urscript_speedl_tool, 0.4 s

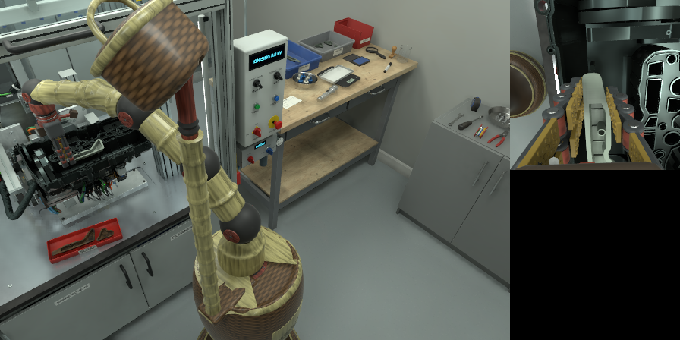R -683 886 1038, 1 100 0, -63 1 78, 27. Base. Camera 1973, 1 67 74, 100 -2 0

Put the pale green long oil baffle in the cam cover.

speedl(in_tool([0.005, -0.003, 0.052, -0.01, 0.01, 0.02]), a=5)
rq_move(218)
set_base([0.000, 0.000, 0.000])
